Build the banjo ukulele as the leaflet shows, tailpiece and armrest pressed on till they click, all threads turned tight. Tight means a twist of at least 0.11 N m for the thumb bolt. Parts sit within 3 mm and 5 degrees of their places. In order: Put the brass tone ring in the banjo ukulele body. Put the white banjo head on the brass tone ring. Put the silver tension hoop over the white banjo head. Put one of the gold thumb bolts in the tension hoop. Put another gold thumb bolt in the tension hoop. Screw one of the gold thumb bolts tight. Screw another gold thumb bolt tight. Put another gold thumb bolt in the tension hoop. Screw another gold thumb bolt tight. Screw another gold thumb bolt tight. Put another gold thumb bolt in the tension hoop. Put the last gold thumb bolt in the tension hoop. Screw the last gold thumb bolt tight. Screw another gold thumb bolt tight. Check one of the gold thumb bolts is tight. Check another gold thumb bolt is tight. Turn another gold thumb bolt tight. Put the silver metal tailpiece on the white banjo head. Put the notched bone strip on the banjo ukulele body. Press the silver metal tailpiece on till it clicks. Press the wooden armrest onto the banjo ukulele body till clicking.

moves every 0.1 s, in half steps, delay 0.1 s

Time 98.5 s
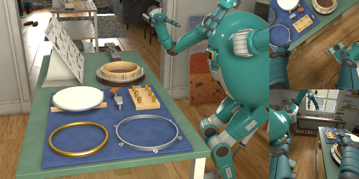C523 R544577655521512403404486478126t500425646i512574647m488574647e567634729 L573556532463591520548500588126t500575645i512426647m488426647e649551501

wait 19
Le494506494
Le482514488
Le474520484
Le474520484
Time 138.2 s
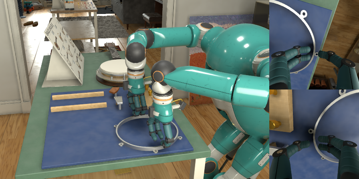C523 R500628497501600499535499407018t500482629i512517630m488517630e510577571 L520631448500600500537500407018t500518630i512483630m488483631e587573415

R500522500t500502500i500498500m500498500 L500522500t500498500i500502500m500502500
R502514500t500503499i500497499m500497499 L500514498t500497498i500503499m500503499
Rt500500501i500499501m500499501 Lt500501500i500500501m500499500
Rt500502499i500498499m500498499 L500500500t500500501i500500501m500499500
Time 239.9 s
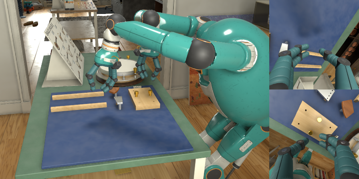C523 R515608540499600498427500569027t500477645i512521646m488521647e515564614 L467604497471596495420473446027t500522645i512478646m488479646e548561464

R502506496
hold
hold
L500500500500500500500
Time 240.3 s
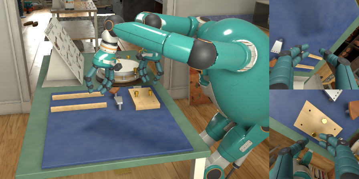C523 R517611538500600498427501568027t500477645i512521646m488521647e515566612 L465604494470595494427473437027t500522645i512478646m488479646e549561464

hold
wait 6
R502528502t500501500i500499500m500498500
R506554502t500505499i500496499m500496499
R504554500t500501500i500499500m500499500
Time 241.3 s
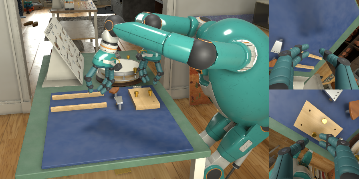C523 R517613538499600498427501568027t500477645i512521646m488521647e515567612 L466604494470595494427473437027t500522645i512478646m488479646e549561464

R502540500t500504499i500496499m500496499
R502524500t500502501i500498501m500498501
Rt500503501i500496501m500496501
Rt500503501i500496501m500496501
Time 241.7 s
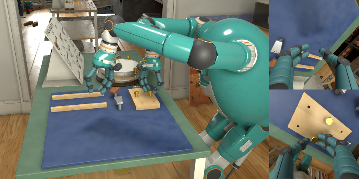C523 R517622538500600498427501568020t500481645i512518646m488518646e514572613 L465604494470595494427474437027t500522645i512478646m488479646e549561464

Rt500505500i500495500m500494500
Rt500501499i500498499m500498499
Rt500506498i500495498m500495498
Rt500510496i500492497m500492497
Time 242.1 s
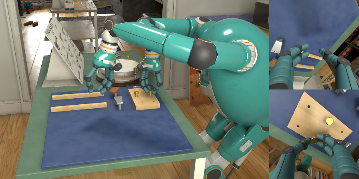C523 R517622538500600498427501568012t500484646i512514647m488513647e514572613 L465604494470595494427473437027t500522645i512478646m488479646e549561464

R500494500t500507497i500494498m500494498
R500470500502500500500t500507498i500493498
R498442500t500507497m500495498
R496420502500498500500t500508497m500494498
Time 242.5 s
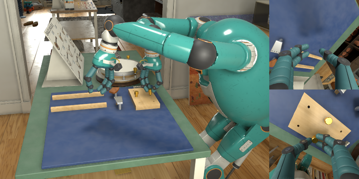C523 R517619538499600499427500568008t500486645i512513646m488511646e514570612 L465604494470595494427474437027t500522645i512478646m488479646e549561464

R488414512498494502500
R466430536496486506500i500493497
R442456560494478512500i500492497
R430478576494474514500t500509497
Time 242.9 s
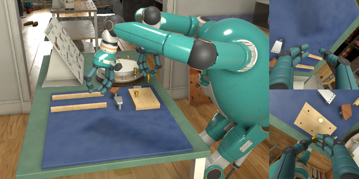C523 R514603541497600497423500564008t500486645i512513646m488511646e515562616 L466604493470595494427473437027t500522645i512478646m488479646e549561464

R428490578494472514500 L502500506
R426496578496470514500m500494497 L522502526502494494500
R426498578498470514500t500509496m500493497 L542504548506486490500
R426498578500472510500i500491497 L556506566508482486500
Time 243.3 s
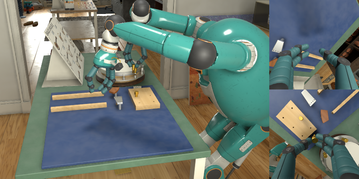C523 R498599558487599491412493546008t500487645i512513646m488511646e511562635 L467604496472596494428475435027t500522645i512478646m488479646e549561464

R426498578504472506500t500510496 L564506574508480484500
R426500578506472502500 L566506578508478482500
R426502576508472498500t500511495i500490496m500493497 L566508578508478482500
R424502576510472494500 L566508578506478482500
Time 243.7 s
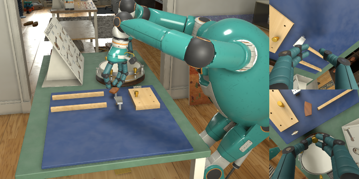C523 R482599575484598489404488526007t500487645i512513646m488510646e511565650 L481606512483599497437487424027t500522645i512478646m488479646e547560466

R424502576512470490500 L566508576506478482500
R426504576512470488500 L560512570504480482500e480492524
R428506572512472488500 L552518560504484486500
R438516562510474490500 L536526544502490492500
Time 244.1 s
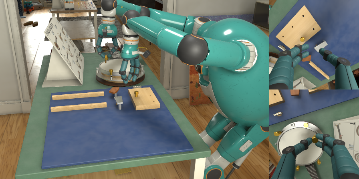C523 R464600595494600495400494501007t500487645i512513646m488510646e511565652 L497608530498600499450498413027t500522645i512478646m488479646e542559471

R452528548508480492500 L522532526502496496500
R472538528504488496500 L510522512
R492540508
R500526500
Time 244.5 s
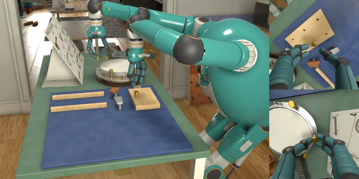C523 R455605603500600498401500489007t500487644i512513646m488510646e510567650 L501613535500600500453500412027t500522645i512478646m488479646e541560472

hold
L500500498
hold
hold
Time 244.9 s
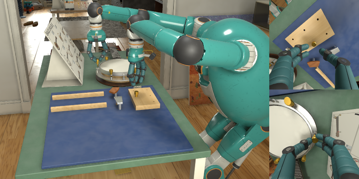C523 R455609603500600499401500489007t500487644i512513646m488510646e510569651 L501613535500600500453500412027t500522645i512478646m488479646e541560472

hold
hold
L500526498t500499500i500501500m500501500
L500552498t500495499i500504499m500503499
L500556498t500500501i500501500m500500501
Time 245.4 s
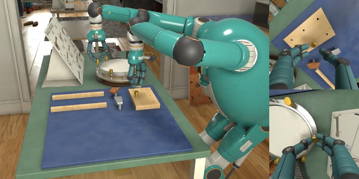C523 R455608603500600499401499489007t500487644i512513646m488510646e510569651 L502617535500600500453500412026t500522645i512478646m488479646e541561472

L500542498t500496499i500503499m500503499
L502522500t500499501i500502501m500502501
Lt500496500i500504500m500504500
L500500500t500497501m500504501
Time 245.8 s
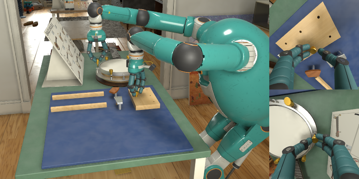C523 R455608603500600499401499489007t500487644i512513646m488510646e510569651 L502625535500600500453500412020t500519645i512481646m488481646e540566471

Lt500496500i500505500m500505500
Lt500495500i500504500m500505500
Li500504500m500504500
Lt500497499i500502499m500502499
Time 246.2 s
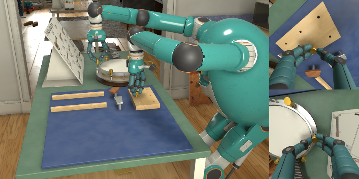C523 R455608603500600499401499489007t500487644i512513646m488510646e510569651 L502625535500600500453500412011t500514646i512486647m488486647e541566471

Lt500493497i500505498m500506498
Lt500488495i500508497m500509496
L500496500t500489495i500508497
L500470500t500489495i500510496m500509496
L500442500
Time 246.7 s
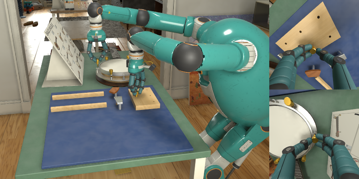C523 R455608603500600499401499489007t500487644i512513646m488510646e510569651 L502624535500600500453500412008t500512645i512487646m488488646e541565471

L502420506m500509497
Rt500510496i500489495m500493498 L504412516500500502500e502458514
L508430550504500508500e490460530
L512456582506502512500
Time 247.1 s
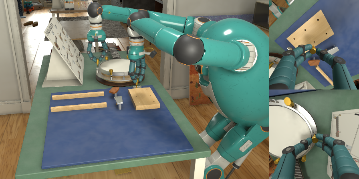C523 R455608603500600499401499489007t500487645i512512646m488510646e510569651 L502609536499600501453500412007t500512645i512487646m488488646e541559472

L514478600508502516500
L514492604508502516500
L514496606506502514500
L514496606506502510500
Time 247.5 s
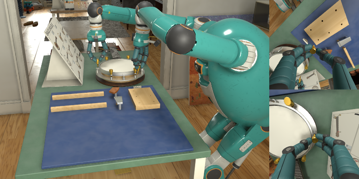C523 R455608603500600499401500489007t500487645i512512646m488510646e510569651 L504602556489599506452500412007t500512645i512487646m488488646e535554483

L512498606504502504500
L512500606500504498500
L512500606496504494500e474488606
L512502608494502490500e482488614
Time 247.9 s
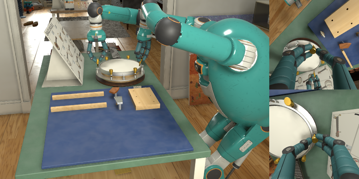C523 R455608603500600499401500489007t500487645i512512646m488510646e510569651 L507602580486599508450500413007t500512645i512487646m488488646e528552502

L512504608494502486500
L512506604494502484500
L510518588494502486500
L508528570496502490500
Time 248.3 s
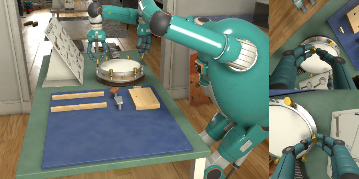C523 R455609603500600499401500489007t500487645i512512646m488510646e510569651 L510603603496600503449500414007t500512645i512487646m488488646e525551528

L504536538498502494500
L500538512
L500526500
hold
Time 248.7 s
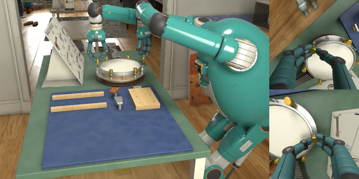C523 R455608603500600499401500489007t500487645i512512646m488510646e510569651 L511611613501600500448501415007t500512645i512487646m488488646e525556539

hold
hold
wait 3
R500502500 L498502500
R498504500500500502500 L494504500504500500500
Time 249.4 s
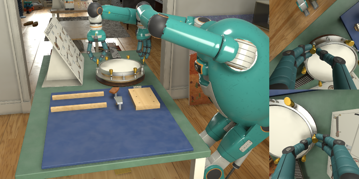C523 R455608603500600499401499489007t500487645i512512646m488510646e510569651 L512611613501600500448501415007t500512645i512487646m488488646e525556539

R496508500502500504500 L494508500506500500500
R496510500 L496508500
R500510500500500502500 L498510502
R500508500 L500510502
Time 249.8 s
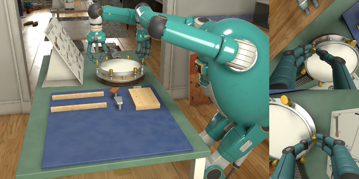C523 R454610603498600500401498489007t500487645i512512646m488510646e510569651 L510612613501600503448503415007t500512645i512487646m488488646e524557538

R500508502 L500510500
R500510500 L500510498
R500510500 L500510498
R500510500 L500510500
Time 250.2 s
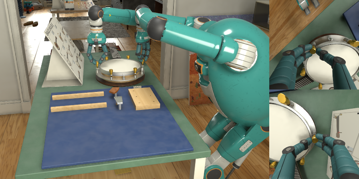C523 R454612604497600499401497489007t500487645i512512646m488510646e510571652 L510615613501600503448503415007t500512645i512487646m488488646e524558538

R500508500 L498508500
hold
hold
R500502500500546500500 L500502502500546500500
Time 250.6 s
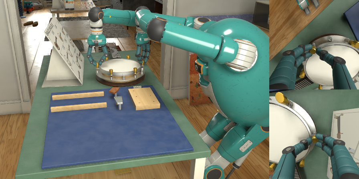C523 R455613603497600499401497489007t500487645i512512646m488510646e510571652 L510616613501600503448503415007t500512645i512487646m488488646e523559538

R500500498500592500500 L498500502500592500500
R500500498500608498500 L498500504500610498500
R500500498500610500500 L500500504500610498500
R500500498500612500500 L500500502500610500500
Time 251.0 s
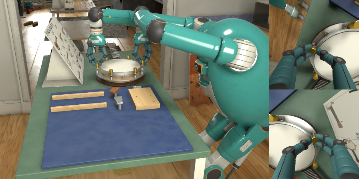C523 R455614603498600500409499542007t500487645i512512646m488510646e510571651 L510616613503600502411503454007t500512645i512487646m488489646e523562539

R500500498500612500500 L502500502500612500500
R498500498500610500500 L502500502500612500500
R498500500500610500500 L502500502500610500500
R498500500500612500500 L502500500500610500500
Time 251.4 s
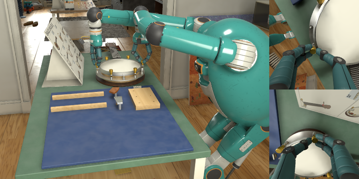C523 R454614603500600500470500595007t500487645i512512646m488510646e510571649 L510616614504600500407503535007t500512645i512487646m488489646e523564541

R498500500500612500500i500491496 L502500500500612500500
R498500500500610500500 L502500500500612500500
R498500500500610500500 L502500498500610500500
R498500500500610500500 L502500498500610500500
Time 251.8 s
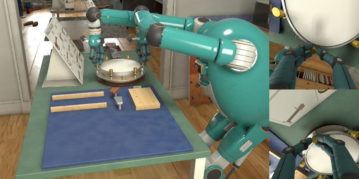C523 R454614603501600499551500586007t500487645i512512646m488509646e510571649 L511616614503600498464503593007t500513645i512488646m488489646e523566542

R500500500500610500500 L502500496500610500500
R500500502498612500500 L502498496500612500500
R500500502498612500500 L500498496500610500500
R500500502500610498500 L500500496500610500500i500507497
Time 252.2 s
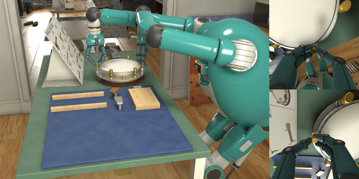C523 R454614603501600497598500520007t500487645i512512646m488509646e510571650 L511616614500600497545502589007t500513645i512488646m488489646e523567542

R500500502500610498500e500492504 L500498496500610500500
R500500502500610500500 L498498496500610500500
R500500502500610500500 L498500496500610500500
R500500500500612500500 L496498496500610500500
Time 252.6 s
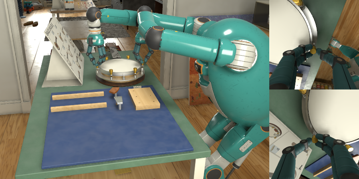C523 R453614603499600496574498433007t500487645i512512646m488509646e510571652 L512616613498600499598502517007t500513645i512488646m488489646e522569541

R500500500500612500500t500508496i500493497m500496498 L496498496500612500500t500491496i500506498m500506497
R502500500500610500500t500503499i500498499m500499499 L496500496500612500500t500497499i500502499m500502499
R502500500500604498500t500499500i500501500m500501500 L496498496500602500500t500501500i500499500m500499500
R500500500498568498500t500498500i500502500m500502500 L496498498500566500500t500502500i500498500m500498500
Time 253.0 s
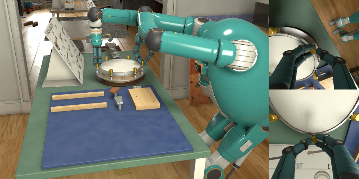C523 R454614604498600497501497400008t500486645i512513646m488510646e510570653 L511616613498600501579502439008t500514645i512487646m488489646e522570539

R500500500500520500500t500497500i500503500m500503500 L498500500502520500500t500503500i500497500m500496500
R500500500502462500500m500503500 L500500500502462498500m500497500
R500500500502414500500t500498500i500502500 L500500500502414498500
R500500500502392500500t500499500i500501500m500503500 L500500502500392498500t500501500m500498500
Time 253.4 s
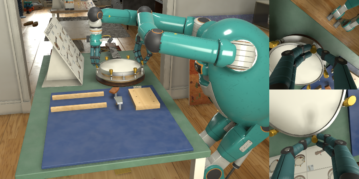C523 R454614604498600497493497400014t500483645i512515646m488513646e510570652 L511616613498600502575503433014t500516645i512484646m488486646e521571539

R500500500502390500500m500504500 L502500504500390496500m500498500
R498500498502390500500i500501500 L502500504500390498500
R498500498502390500500t500499500 L500500502500390498500t500501500m500498500
R500500498502388500500 L500500502500390498500
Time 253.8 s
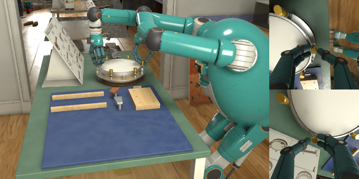C523 R454614603499600498568499427017t500482645i512516646m488516646e510571651 L511616613499600500600501509016t500517645i512484646m488484646e522569540

R500498498500388500500 L498500502500390498500i500499500
R500498498500390500500 L498500502500388500500
R500500498500390500500 L500500502500388500500
R500500498500390500500 L500498500500390500500
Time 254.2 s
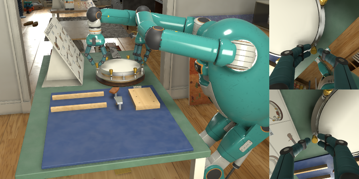C523 R454613603499600498600501502018t500481645i512517646m488517646e510571650 L511616614501600500560500580018t500518645i512483646m488483646e522568541

R500500498500390500500 L498498500500390500500
R502500498500388502500 L498500500500390500500
R502500498500388502500 L498500500500390500500
R500500500500390500500 L498500500498390500500
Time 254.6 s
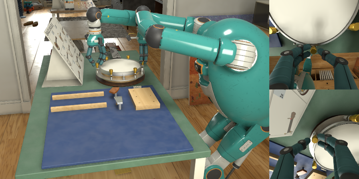C523 R454613602499600498566502575018t500481645i512517646m488517646e510571650 L511616614501600501481500598018t500518645i512483646m488483646e522567540

R502500500500390500500 L498500500498388500500
R502500500500390500500 L500500498500388500500
R502502502500390500500 L500500498500390502500
R502502500500390500500 L500500498500390502500
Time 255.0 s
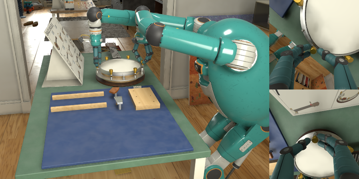C523 R454613603500600498478502598018t500481645i512517646m488517646e510571650 L510616613501600500409500542018t500518645i512483646m488483646e523564540

R500500502500390502500t500503500i500497500m500497500 L500500498500390500500t500496500i500503500m500503500
R500500502500388502500t500504500m500496500 L500500498500390500500m500504500
R502500502500388500500t500504500i500496500 L500500498500390500500t500496500i500504500
R502500502500390500500t500504500i500496500m500496500 L502500498500390500500t500497500i500504500m500504500
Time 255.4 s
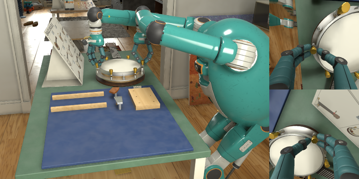C523 R454614603499600498413500549013t500484645i512515646m488515646e510571651 L510616613500600500407500462013t500515645i512485646m488485646e523562540

R500500502500398500500t500502499i500499500m500499500 L502500500500396500500t500498499i500501500m500501500
R500500500500436500500t500506497i500496498m500496498 L500500500500434500500t500493497i500503498m500504498
R500500500500476500500t500511495i500493497m500493497 L500500500t500489495i500506497m500507497
Lt500488495i500507497m500507497
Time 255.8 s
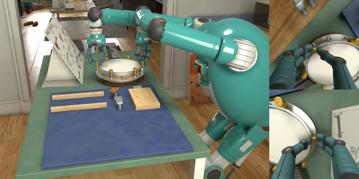C523 R455614603499600498400499493010t500486645i512513646m488513646e510571652 L510616613500600500444500417010t500514645i512487646m488487646e524560539

Rt500507498i500496499m500496499 Li500508497m500507497
R498498500500510500500i500496499m500496499 L502498502500508500500
R498498498500548500500 L500498502500546500500
R498500498500588500500t500508496i500495498m500495498 L500498502500588500500m500507498
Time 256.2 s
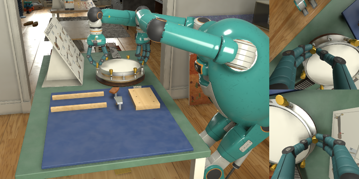C523 R455614603499600498400499494009t500486645i512512646m488512646e510571651 L510616613500600500444500417008t500513645i512487645m488488645e524560539

R498500498500606500500t500510496i500495498m500494498 L500498502500608500500
R498500498500612500500t500511495i500494498m500493497 L500498502500610498500
R498498498500612500500 L500498502500610498500
R498498498500612500500t500512495m500492497 L500498502500612500500
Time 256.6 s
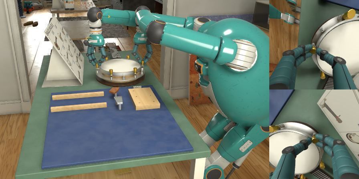C523 R454614603499600498421501562008t500487645i512511645m488512646e510571651 L510616613500600500403500476007t500513645i512488645m488488646e523563540

R498498500500612500500i500493497 L502498500500612500500
R498498500500612500500 L502500500500610500500
R498500500500612500500 L502498500500610500500
R498498500500612500500 L502498500500612500500
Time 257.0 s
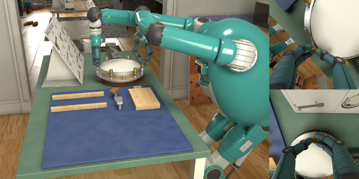C523 R454614603499600498493502600007t500487645i512511645m488512646e510571650 L510616614500600500417500556007t500513645i512488645m488488646e523565540

R498498500500610500500 L502498500500612500500
R498498502500610500500 L500498498500610500500
R498498502500610500500 L500498498500610500500
R500498502500610500500 L500498498500610500500
